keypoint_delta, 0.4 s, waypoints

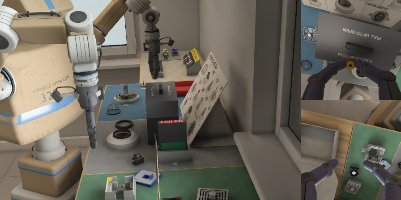R -178 475 973, -1 100 0, -18 0 98, 47, tips 0 -32 146, 0 31 147. L -15 517 1598, 0 100 0, 28 0 -96, 13, tips 0 14 146, 0 -15 146. Base. Camera 1526, -2 36 93, 100 6 0

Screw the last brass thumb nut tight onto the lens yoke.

R501500501500499496499500505i500500500 L501500501496501512503501488t500488494i500519492 B426578615
